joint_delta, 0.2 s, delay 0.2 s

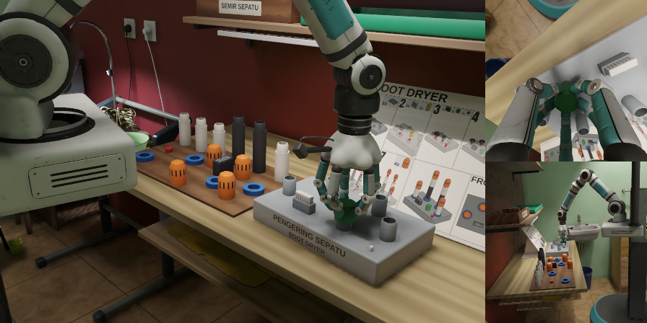R joints 15 36 108 0 35 -33, 549 -134 863, 0 0 -100, 95 31 0, 32, tips 0 -24 146, 24 -8 147, 15 19 146, -14 19 147, -22 -7 146. Torso joints 693. Base. Camera 0 -691 1254, 47 80 -37, 87 -50 1

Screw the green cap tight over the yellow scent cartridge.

R499502500502498986485t500519489i473508485m483478485r518479484l523508486 B500500500
